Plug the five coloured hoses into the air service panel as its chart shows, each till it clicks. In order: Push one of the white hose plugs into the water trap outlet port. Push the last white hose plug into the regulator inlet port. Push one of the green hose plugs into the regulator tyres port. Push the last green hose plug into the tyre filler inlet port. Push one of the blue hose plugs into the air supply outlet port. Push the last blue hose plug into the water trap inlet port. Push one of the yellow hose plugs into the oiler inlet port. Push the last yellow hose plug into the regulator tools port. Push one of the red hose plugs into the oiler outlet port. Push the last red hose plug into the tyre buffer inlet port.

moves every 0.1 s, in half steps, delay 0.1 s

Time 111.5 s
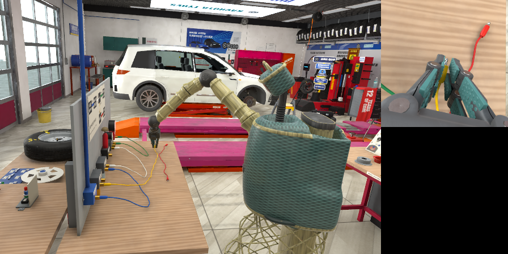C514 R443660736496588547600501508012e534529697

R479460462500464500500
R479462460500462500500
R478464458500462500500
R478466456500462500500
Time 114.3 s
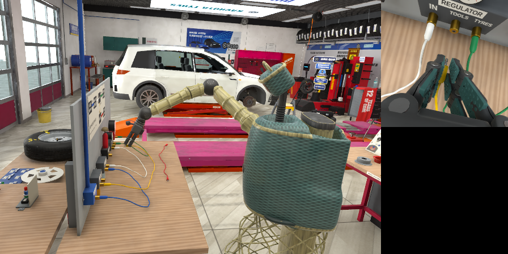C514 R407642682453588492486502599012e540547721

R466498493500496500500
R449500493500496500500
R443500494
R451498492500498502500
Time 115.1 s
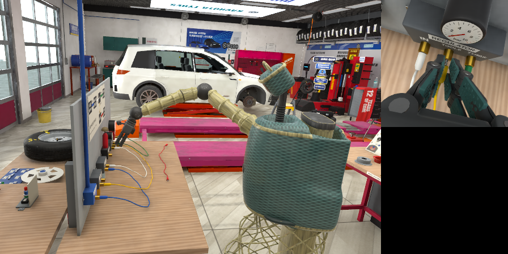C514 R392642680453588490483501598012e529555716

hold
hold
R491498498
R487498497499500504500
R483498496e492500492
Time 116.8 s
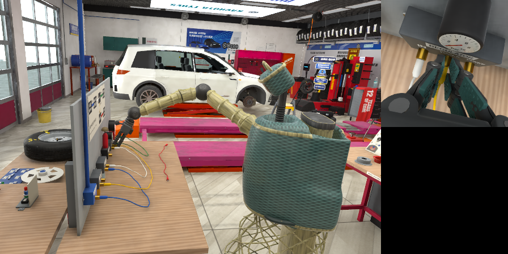C514 R389642680453588490483501599012e527555714

hold
R504498499500500498513
hold
hold
R499498496
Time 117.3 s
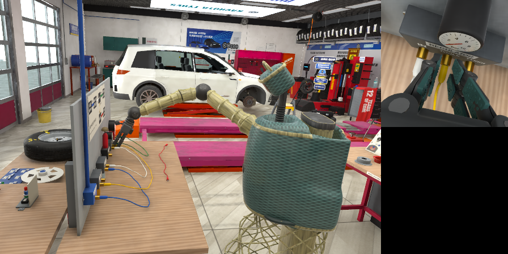C514 R389642680453588490483502599025e527555714

R505492497500498500500
R516478500500494500500
R538468506500486500500
R559468508500476500500
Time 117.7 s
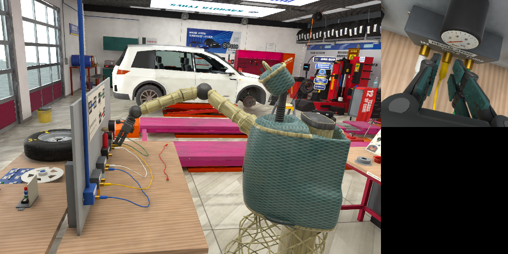C514 R393638680454588488478502598025e531554718

R573478505500468498500
R576488500500466498500
R575498486500464498500
R574506473500462498500
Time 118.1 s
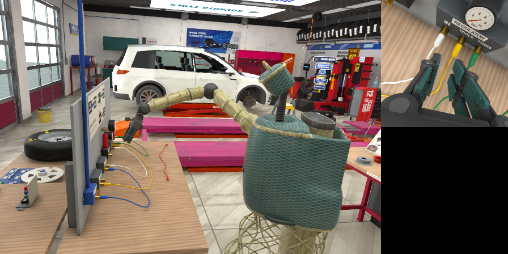C514 R409635680458588478455501589025e544556731

R570512462500462498500
R570518456500462498500e529516528
R569522452500464498500e524516523
R569520452500464498500
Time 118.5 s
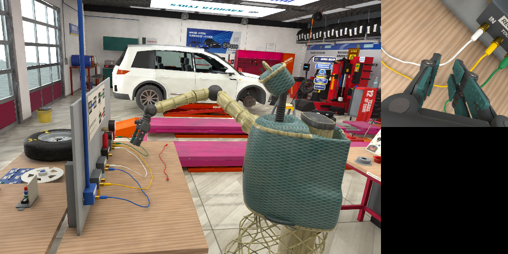C514 R424639672465588468433501574025e551559738

R567520452500462498500
R567522452500462498500
R569524450502462498500
R569522450502462498500
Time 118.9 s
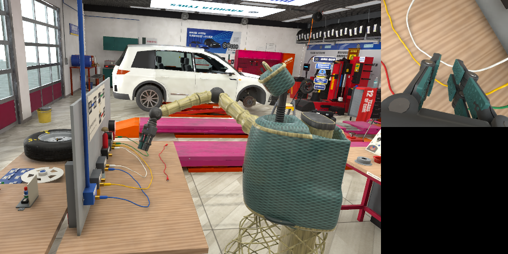C514 R439643662476589460415500553025e554564742

R569520452500462498500
R569520452500464498500
R569522452500464498500
R567522452500464500500
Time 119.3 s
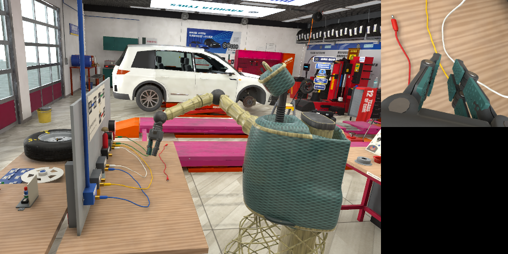C514 R453647652487589456404500528025e556568745

R569524452500462500500
R570526454500462498500
R566530455500464498500
R562530458500466498500
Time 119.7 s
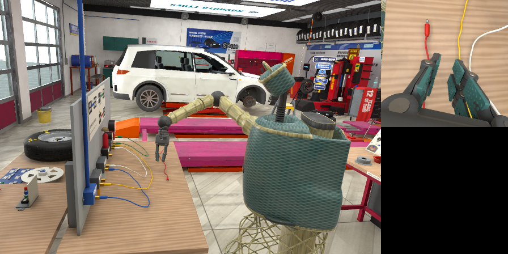C514 R468653642499589454400500501025e555571746

R553524464500472500500
R537516473500482500500
R521510485500488498500
R509504494
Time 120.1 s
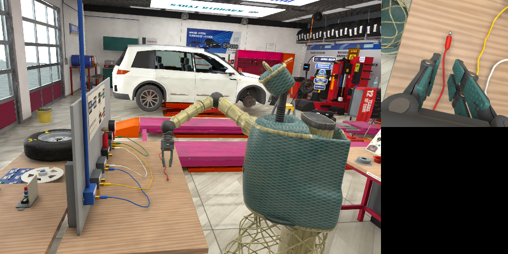C514 R477657637506589455401500485025e554573745

hold
hold
hold
R502504483
R504508464
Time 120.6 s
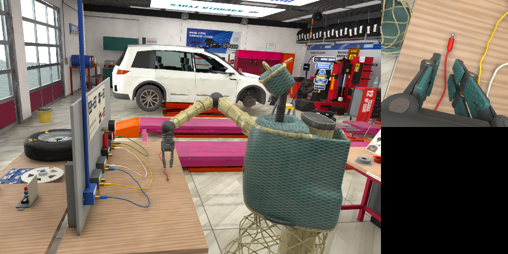C514 R477657636507589455401500485025e553573745

R506514443498500502500
R505520431
R506530435e453490463
R505536448
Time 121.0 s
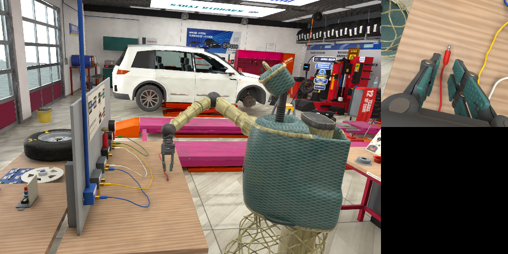C514 R478661624506589454401499485025e544571738

R504532471
R504524489
R502512498
hold
